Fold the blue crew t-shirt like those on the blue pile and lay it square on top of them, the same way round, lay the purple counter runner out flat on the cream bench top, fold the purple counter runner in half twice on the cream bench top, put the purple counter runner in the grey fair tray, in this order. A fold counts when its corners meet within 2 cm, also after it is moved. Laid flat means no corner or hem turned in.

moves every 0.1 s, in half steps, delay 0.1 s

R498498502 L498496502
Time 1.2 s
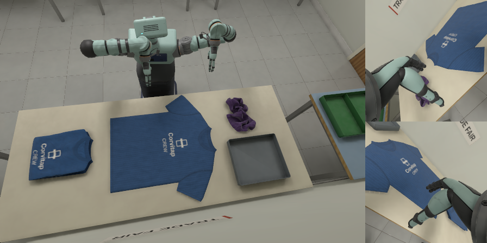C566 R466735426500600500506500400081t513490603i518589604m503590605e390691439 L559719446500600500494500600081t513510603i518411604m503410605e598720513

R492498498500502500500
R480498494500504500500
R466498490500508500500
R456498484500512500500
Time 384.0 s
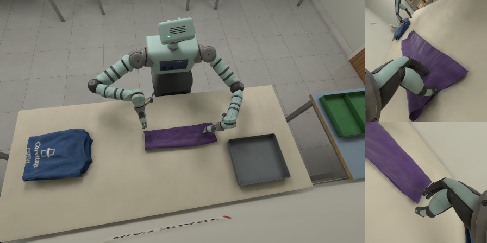C566 R458779368500600500515500401034t513516605i518563605m504563605e384743415 L567796361499600500599501515025t513476602i517441604m503436604e614759431

L496498502i500508499m500507500
L496498502t500498500i500504500m500506500
L496498502t500502501i500501500m500503500
L496498502t499504502i500499501
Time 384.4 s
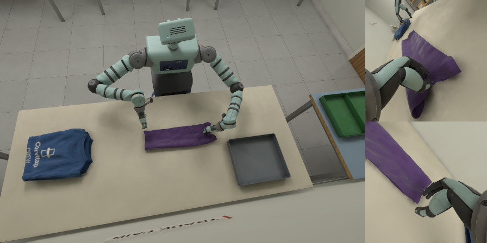C566 R458779368500600500515500401034t513516605i518563605m504563605e384743415 L566796361498600499599502515008t514467601i517449603m504444604e613759431

L496498500t499508503i501496502m500499501
L496498500t499510503i501495502
L496498502t499507502i500497501m500500501
L496500502t500501501i500501500
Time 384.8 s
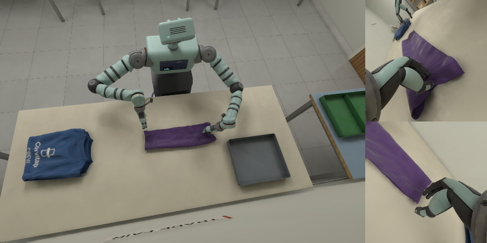C566 R458779368500600500515500401034t513516605i518563605m504563605e384743415 L565796361498600499599502515014t513472603i518446605m504443605e613759431

Lt500495499i500505499m500501500
L498500500t501487496i500509497m500504498
L496500500t502481493i499512496m500506498
L496500502
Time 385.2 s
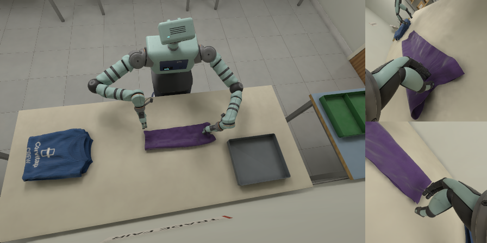C566 R458779368500600500515500401034t513516605i518563605m504563605e384743415 L565796361498600500599502515006t513467602i518451604m504446604e613759430

L496498502m500504499
L496498502t501488495i500509497
L496500502t502487495m500503499
L496498502
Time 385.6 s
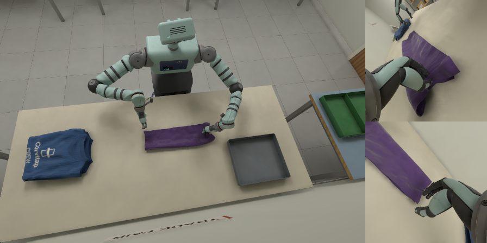C566 R458779368500600500515500401034t513516605i518563605m504563605e384743415 L564796361498600499599502515002t513465602i517452604m504449603e613759430

L496498500t501486494i500510496m500503499
L496500500m500503499
Lt501486494i499511496
L498498502
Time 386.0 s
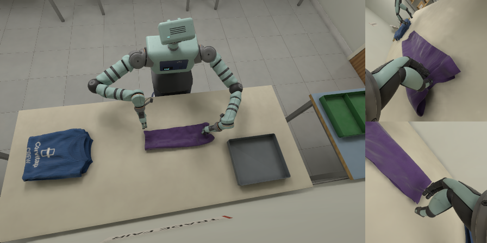C566 R458779368500600500515500401034t513516605i518563605m504563605e384743415 L563796361498600499599502515001t514465602i518452604m504450603e612759430

Lm500503499
Lm500504499
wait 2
L502496502t502485494i500511496
R504498504 L502490502
R506498506 L502482502i500512496
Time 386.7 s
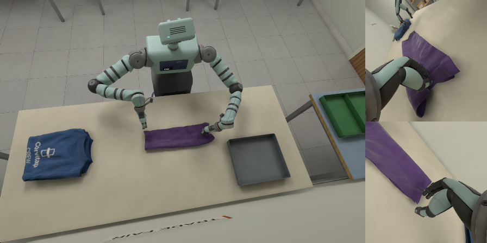C566 R459779368500600500515500401034t513516605i518563605m504563605e384743415 L563795361498600500599502515001t514465603i518452605m503451603e612759430

R508496506 L504478504t501485493m500504499
R510496508 L504472504i499513495
R512498510 L504466502t501484493
R512498510 L506464502
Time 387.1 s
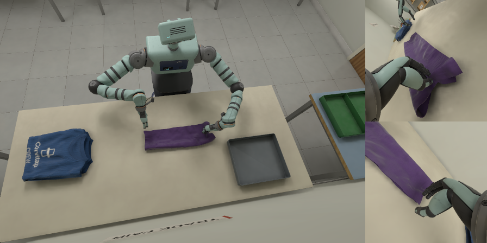C566 R461779369500600500515500401034t513516605i518563605m504563605e385744413 L564790361498600499599502515000t514465603i519452605m503451604e614756429

R514498510 L506466504m500504499
R514498510 L506466504
R514498510 L506464502i498513495
R514498510 L506464502t501483493m501505498
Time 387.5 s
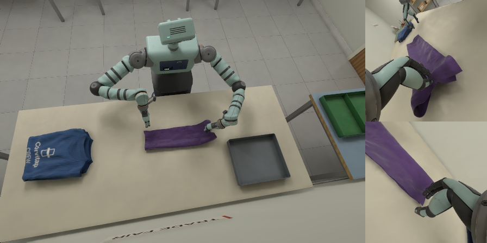C566 R463779371500600500515500401034t513516605i518563605m504563605e387745412 L565784361498600499599502515000t514465603i519452605m503452604e615753429

R514498510 L504464502502500498500
R512498510 L504464504
R512498510 L504466504i499514494
R514498510 L504464502m500505498
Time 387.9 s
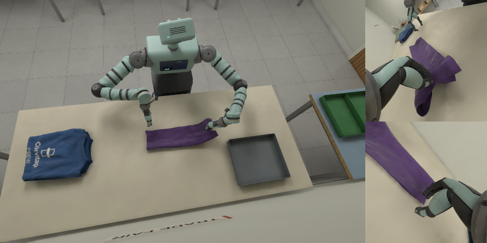C566 R466779373500600500515500401034t513516605i518563605m504563605e389746409 L566777361499600500599501516000t514464603i518452605m504452604e616748428

R514498510 L504464502t501482492
R514498508 L502466502i497514494
R514498510 L502466502
R514498510 L500466502500500498500
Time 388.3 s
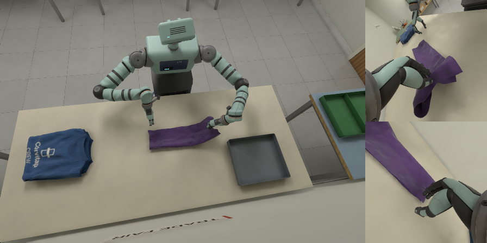C566 R469780374500600500515500401034t513516605i518563605m504563605e391747407 L567770361499600500599501515000t514464603i519452605m504452605e617744427

R514496510 L496466502
R512498510 L494466502500500496500
R512498510 L492466502500500494500
R512498510 L488466502500500494500
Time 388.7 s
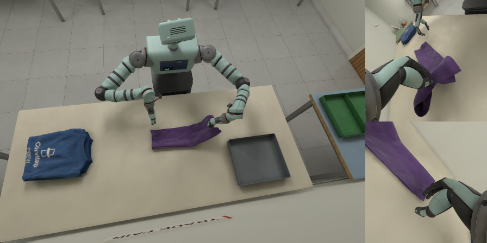C566 R472780376500600500515500401034t513516605i518563605m504563605e394747405 L566763361502600500599498515000t513464603i518452605m504452604e616740426

R512498510 L488468502500500494500
R510498508 L488472500
R508496506 L490478500500500498500
R506496506 L492484502502500496500
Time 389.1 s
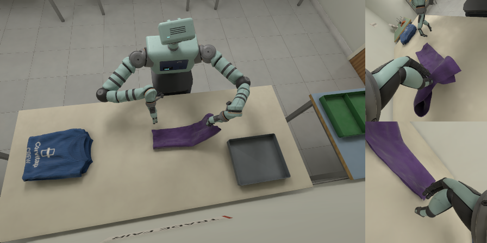C566 R475780378500600500515500401034t513516605i518563605m504563605e397748402 L564756361505600501599495516000t513464603i518452605m504452604e615735423

R504498504 L494486502
R502498504
hold
hold
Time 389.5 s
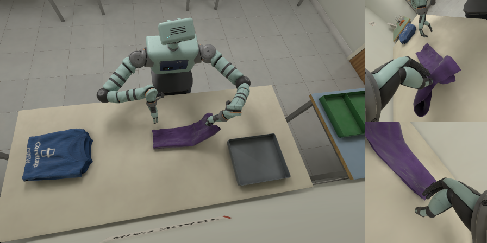C566 R475780378500600500515500401034t513516605i518563605m504563605e398748402 L563755361507600501599493515000t513464603i518452605m504452604e614733422

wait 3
B500499500
B500491500
B500476500
R492498500 B500461500
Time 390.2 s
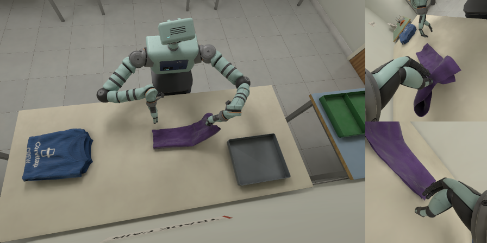C566 R475780378500600500515500401034t513516605i518563605m504563605e396748402 L563755361506600501599494515000t513464603i518452605m504452604e612733422

Li499515494 B500452500
B500451500
Lm500506498 B500458500
B500472500
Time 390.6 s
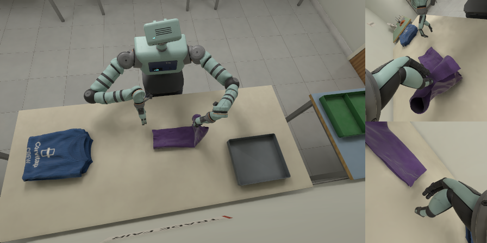C566 R451780374501600500515500401034t513516605i518563605m504563605e373748398 L539755357507600502599492515000t514464604i520453605m504452605e589733419

B500488500
Lm500506497
Lt501481491
hold
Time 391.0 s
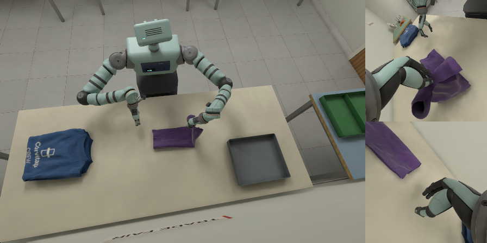C566 R448780374500600500515500401034t513516605i518563605m504563605e370748397 L536755357506600501599493515000t514464604i520453605m503452605e586733419

hold
hold
hold
hold
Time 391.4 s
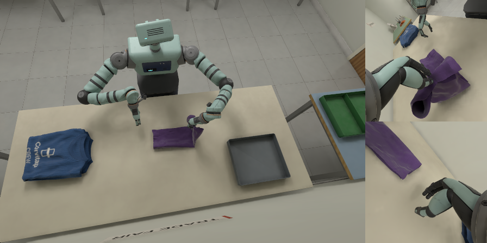C566 R447780374500600500515500401034t513516605i518563605m504563605e370748398 L535755356507600501599493515000t514464604i520453605m503452605e586733418

hold
hold
hold
L492498502500500498500
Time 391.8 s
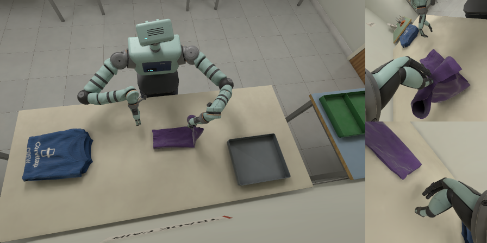C566 R448780374500600500515500401034t513516605i518563605m504563605e370748398 L536755356507600501599493515000t514464604i520453605m503452605e586733418

L484500500500500496500
L478502500500500494500
L470506500500500490500
L462508498502500488500
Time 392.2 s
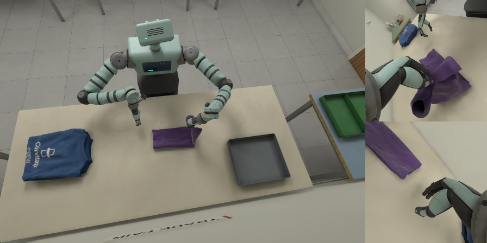C566 R448780374500600500515500401034t513516605i518563605m504563605e370748398 L532756356510599502598489515000t514464604i520453605m503452605e584733416

L456508496502500486500
L454510498502500486500
L454512498500500486500
L456514498500500486500
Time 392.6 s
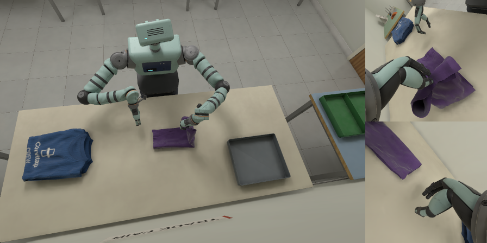C566 R448780374500600500515500401034t513516605i518563605m504563605e370748398 L523759355521598504597479515000t514464604i520453605m503452605e576731410

L456518498502500488500
L458520496502500488500
L460522496500500488500
L460524498500500488500
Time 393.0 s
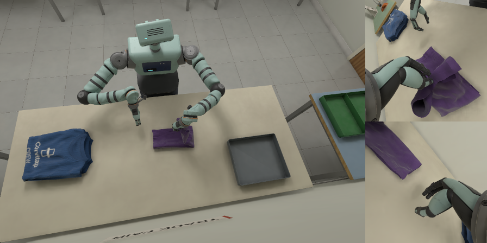C566 R448780374500600500515500401034t513516605i518563605m504563605e370748398 L515763354530595505594470515000t514464604i520453605m503452605e570731406

L462524500502500488500
L464524500502500490500
L466528498500500492500
L466530498500500492500
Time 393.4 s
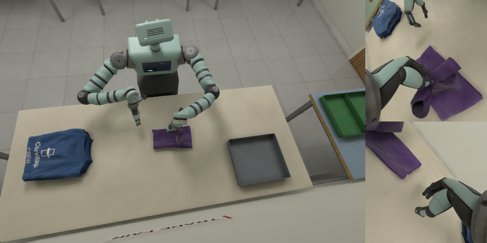C566 R448780374500600500515500401034t513516605i518563605m504563605e370748398 L506769353538592507591461514000t514464604i520453605m503452605e562732402

L468530498500500492500
L468530498500500492500
L470532500500502494500
L472534500500502494500
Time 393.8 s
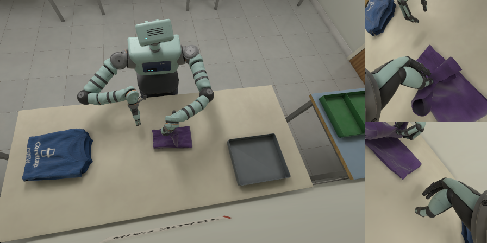C566 R448780374500600500515500401034t513516605i518563605m504563605e370748398 L499776352544590507588455514000t514464604i520453605m503452605e553734399

L474532498500500494500
L476528500500500496500
L482524500500500496500
L488518502
